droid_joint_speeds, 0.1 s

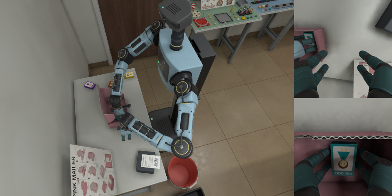R joints 60 1 -97 64 65 -71 -21, 436 46 820, 0 0 -100, -1 100 0, 61, tips 19 -38 131, 19 39 131, -19 38 131, -19 -38 131. L joints 54 70 -70 121 72 -72 -40, 422 243 970, 15 -15 -98, 0 99 -15, 69, tips 19 43 131, 19 -43 131, -19 -43 131, -19 42 131. Torso joints 801. Base. Camera 375 667 2016, -12 -51 -85, -97 25 -1

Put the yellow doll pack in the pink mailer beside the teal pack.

[0.18, 0.11, -0.06, 0.29, 0.13, -0.08, 0.15, 0.46, 0.000, 0.000, 0.000, 0.000, 0.000, 0.000, 0.000, 0.000, 0.000, 0.000, 0.000, 0.000, -0.01, 0.00, -0.01, -0.01, -0.01, 0.01, 0.00, 0.38, 0.000, 0.000, 0.000, 0.000, 0.000, 0.000, 0.000, 0.000, 0.000, 0.000, 0.000, 0.000, 0.005, 0.000, 0.000, 0.00]
